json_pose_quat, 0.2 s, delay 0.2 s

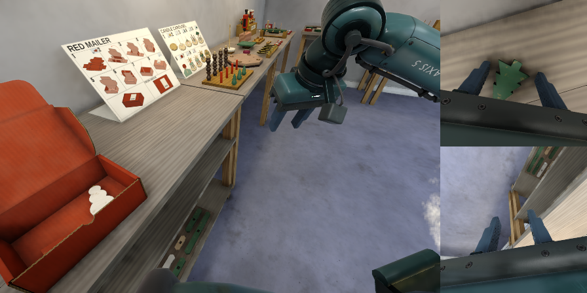R 407 -257 181, 35 -1 -94, 4 100 0, 45. L 556 587 16, 28 10 -95, 36 -93 0, 76. Base. Camera 111 -24 407, 74 -21 -64, -28 -96 0
{"right": {"position": [0.407, -0.257, 0.181], "rotation": [0.178, 0.020, 0.984, -0.002], "gripper": 0.045}, "left": {"position": [0.556, 0.587, 0.016], "rotation": [0.026, -0.972, -0.179, -0.149], "gripper": 0.076}, "base": [0.000, 0.000, 0.000]}

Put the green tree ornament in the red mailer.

{"right": {"rotation": [0.177, 0.020, 0.984, -0.003]}, "left": {"gripper": 0.056}}
